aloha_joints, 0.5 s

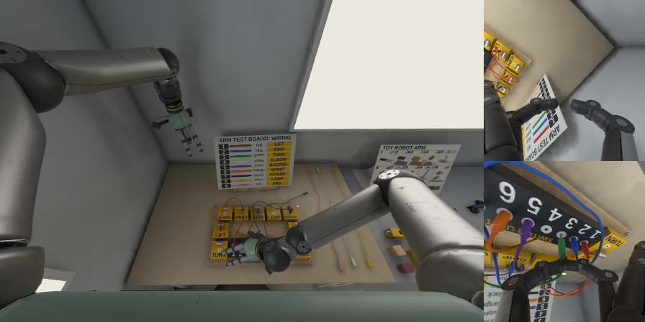R joints 66 31 -129 126 -5 -61 9, 323 -16 83, 39 36 -85, -61 79 5, 0, tips 0 -9 129, 23 104 128, 0 4 132, -23 104 128. L joints 111 23 -125 67 -73 28 -13, 658 239 340, 0 -1 -100, 82 57 0, 16, tips 0 18 129, 23 -103 129, 0 -16 131, -23 -103 129. Torso joints 840. Base. Head 0 49. Camera 134 0 803, 66 0 -75, 0 -100 0
[1.945, 0.397, -2.177, 1.166, -1.273, 0.493, -0.223, 0.13, 0.000, 0.018, 0.129, 0.023, -0.103, 0.129, 0.000, -0.016, 0.131, -0.023, -0.103, 0.129, 1.146, 0.548, -2.260, 2.199, -0.079, -1.060, 0.154, 0.00, 0.000, -0.009, 0.129, 0.023, 0.104, 0.128, 0.000, 0.004, 0.132, -0.023, 0.104, 0.128, 0.840, 0.000, 0.000, 0.000, 0.001, 0.851]

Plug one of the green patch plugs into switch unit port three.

[1.945, 0.395, -2.178, 1.162, -1.274, 0.496, -0.225, 0.13, 0.000, 0.018, 0.129, 0.023, -0.103, 0.129, 0.000, -0.016, 0.131, -0.023, -0.103, 0.129, 1.099, 0.557, -2.373, 2.181, 0.280, -1.057, -0.137, 0.00, 0.000, 0.006, 0.117, 0.023, 0.105, 0.127, 0.000, -0.021, 0.110, -0.023, 0.105, 0.127, 0.839, 0.000, 0.000, 0.000, 0.004, 0.851]
